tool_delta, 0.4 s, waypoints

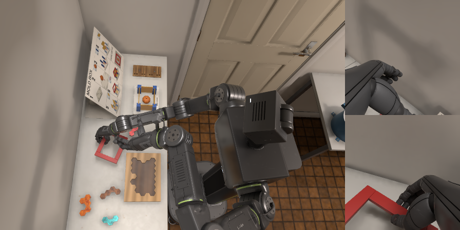R -184 1360 437, -10 94 -32, -96 0 28, 15, tips 13 24 104, 18 51 105, 4 51 105, -10 51 102, -23 50 92. L -35 864 326, -46 52 72, 68 -31 66, 81, tips 13 10 103, 18 -89 104, 3 -90 105, -11 -90 102, -24 -88 86. Base. Camera 1432, 12 91 41, 99 -13 0

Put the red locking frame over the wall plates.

R411471420505502485485t500519494i500491497m500496498r500499499l499500500 L500500500500500500500 B500500500
